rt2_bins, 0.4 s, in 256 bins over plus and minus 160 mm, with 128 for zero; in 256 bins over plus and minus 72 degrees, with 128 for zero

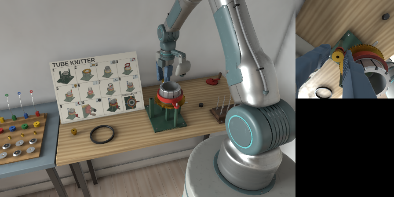R 536 212 152, 0 1 -100, -76 -65 0, 33. Base. Camera -370 258 727, 80 4 -60, 4 -100 -3

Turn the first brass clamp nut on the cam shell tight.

0 136 125 128 128 128 201 160 128 128 128
